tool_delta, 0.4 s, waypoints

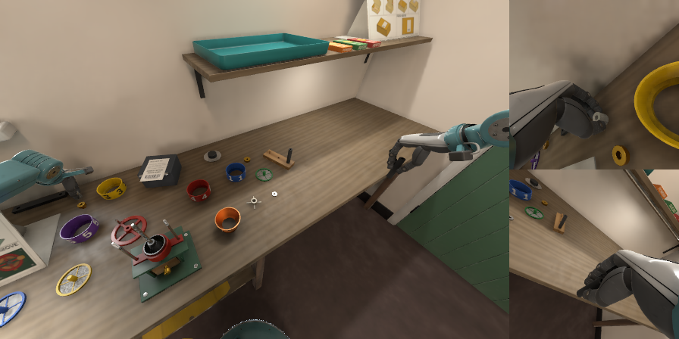R 424 352 364, 0 100 0, -28 0 96, 7, tips 15 34 124, 24 56 126, 7 56 125. L -655 499 375, -15 98 -14, 71 0 -71, 14, tips 16 -33 124, 24 -62 126, 7 -62 125. Base. Head 0 45. Camera 524, 0 71 71, 100 0 0

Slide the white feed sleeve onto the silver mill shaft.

R638519476500500488493t501508498i498494498m499496497 L539566422505500526486t501492498i499505499m500503498 B500500500
